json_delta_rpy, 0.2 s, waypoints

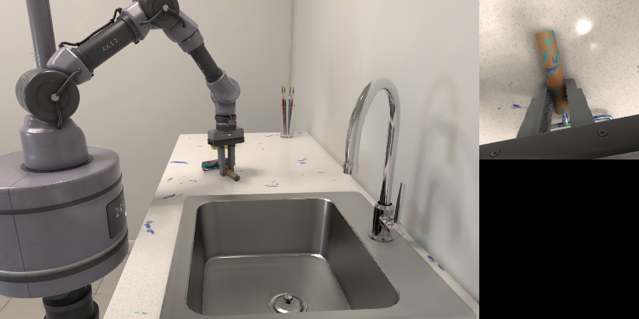R 441 295 923, 0 0 -100, -90 -45 0, 20. Camera 421 -885 1331, 5 95 -30, 100 -6 -1

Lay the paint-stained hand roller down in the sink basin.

{"arm": {"position": {"x": 0.0, "y": 0.0, "z": 10.0}, "grip": 0.00}}
